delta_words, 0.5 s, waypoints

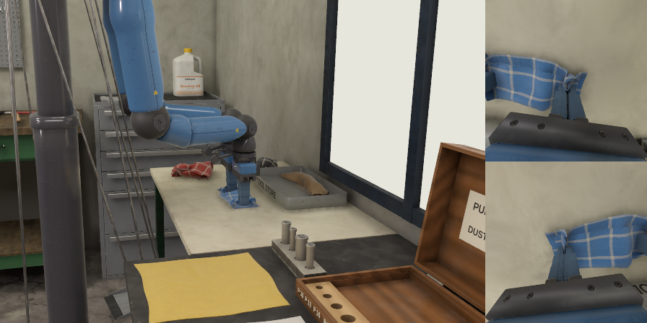R 9 474 1521, 1 100 0, -28 0 96, 4. L -29 473 1654, 1 100 0, -28 0 96, 7. Base. Camera 1289, 0 23 97, 100 -1 0

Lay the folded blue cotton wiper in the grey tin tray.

R right 1 up 13 tipaway 0 close 4 L right 2 up 13 tipaway 0 close 7 B500500500
